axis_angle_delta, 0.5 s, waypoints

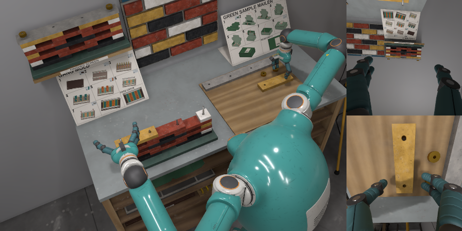R 300 -635 89, 0 0 -100, 91 -41 0, 73, tips 0 -45 146, 12 44 147, -12 44 146. L 433 348 460, 88 -41 -24, 42 91 0, 126, tips 0 75 145, 12 -74 147, -12 -74 147. Base. Camera -280 718 1421, 48 -44 -76, -75 -65 -10

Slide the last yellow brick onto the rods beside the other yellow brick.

right position: 0.1 0.1 -4.0; rotation: -0.02 0.04 -1.00 1.7; gripper: 6.2; thumb: 0.0 0.6 0.0; index: 0.0 -0.7 0.0; middle: 0.0 -0.7 0.0
base: 0.0 0.0 0.0
